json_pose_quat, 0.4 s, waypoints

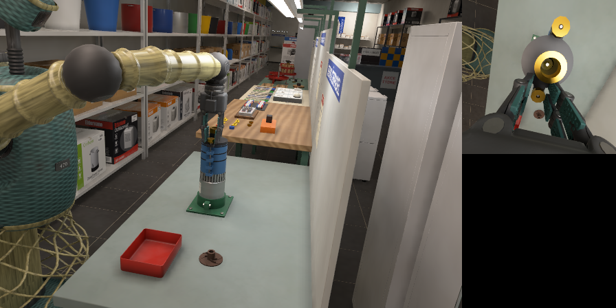R 622 231 1019, 0 0 -100, 99 15 0, 30. Base. Camera 1058 -873 1359, -30 90 -32, 94 33 7
{"arm": {"position": [0.622, 0.231, 1.019], "rotation": [0.000, -0.654, -0.757, 0.002], "gripper": 0.030}, "base": [0.000, 0.000, 0.000]}

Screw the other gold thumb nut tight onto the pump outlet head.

{"arm": {"position": [0.630, 0.199, 1.020], "rotation": [0.000, -0.655, -0.756, -0.001], "gripper": 0.031}}
